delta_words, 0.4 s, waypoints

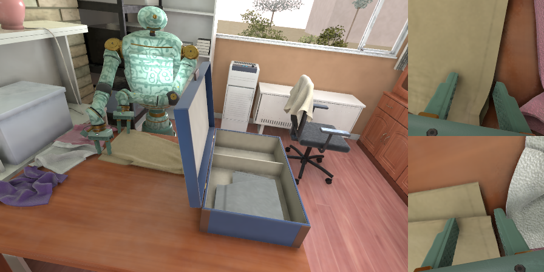R -456 690 900, 11 98 -16, -97 14 17, 47. L -423 689 1110, 5 89 -45, -98 14 16, 46. Base. Camera 709, 5 52 85, 100 -9 0

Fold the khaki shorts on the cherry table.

R down 6 away 1 tipaway 0 L down 5 B500500500
